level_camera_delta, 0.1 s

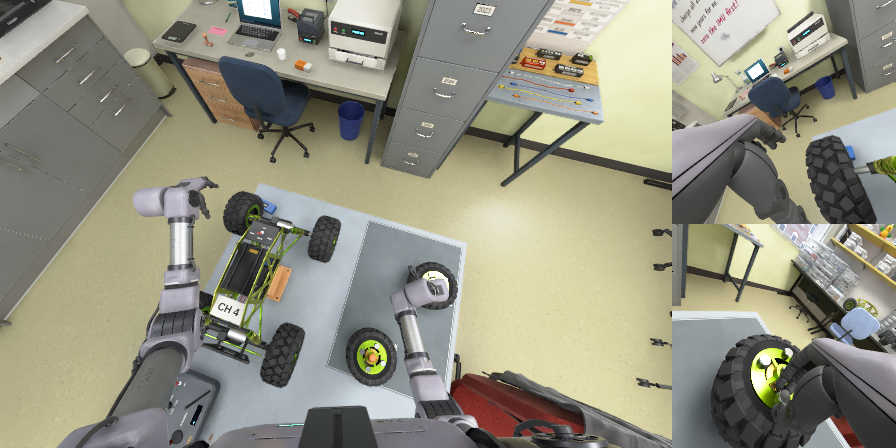R 361 916 87, -1 100 0, 99 1 17, 18, tips 13 30 124, 22 62 125, 5 64 125, -11 40 61, -27 38 55. L -439 700 361, 0 100 0, 4 0 -100, 96, tips 15 12 123, 26 -105 124, 5 -106 125, -16 -106 122, -40 -102 103. Base. Camera 1773, 0 93 36, 100 0 0

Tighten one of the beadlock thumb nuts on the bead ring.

R500500498500497500495t502504501i500497501m500496501r500500505l500500505 L500500500 B500500500
